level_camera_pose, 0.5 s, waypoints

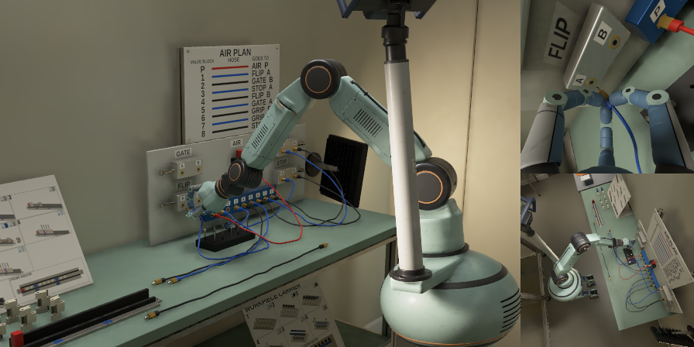R -201 555 2003, -65 56 52, 44 83 -34, 9, tips 0 -12 131, 11 5 132, -12 5 132. Base. Camera 659, 0 21 98, 100 -1 0
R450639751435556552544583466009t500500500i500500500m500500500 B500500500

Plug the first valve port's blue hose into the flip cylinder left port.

R449638752436557551545582466000t500501500i484497487m517498488
